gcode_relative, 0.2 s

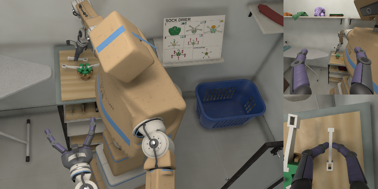R 55 -669 72, 29 -15 -95, -42 -91 1, 3, tips 0 -11 145, 0 9 146. L 275 125 672, -12 -99 -7, -99 12 6, 126, tips 0 75 146, 0 -74 147. Base. Camera 343 622 1567, -31 -48 -82, -90 42 9

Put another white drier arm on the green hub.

T1 G91 G1 X-11.0 Y20.4 Z35.2 A0.1 B-0.2 C-6.5 S0.0
T1 M100 (thumb) 0.0 3.9 -2.0
T1 M100 (index) 0.0 -4.4 -3.0
